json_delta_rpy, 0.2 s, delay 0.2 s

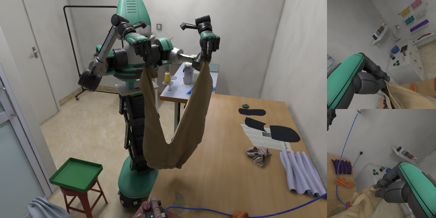R 529 -118 1473, 36 10 -93, 90 22 37, 0, tips 14 40 126, 23 51 126, 7 52 127, -10 43 56, -22 42 51. L 590 137 1469, 41 -17 -90, -84 33 -44, 0, tips 15 -42 125, 26 -48 125, 6 -49 126, -11 -43 56, -22 -41 51. Base. Camera 1301 -420 1731, -78 37 -51, 44 90 -1

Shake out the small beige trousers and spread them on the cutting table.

{"right": {"position": {"x": 3.2, "y": 5.9, "z": -0.3}, "rotation": {"roll": 0.0, "pitch": -1.5, "yaw": 0.3}}, "left": {"position": {"x": 15.8, "y": 0.3, "z": -0.6}, "rotation": {"roll": -0.7, "pitch": -1.8, "yaw": -0.4}}}
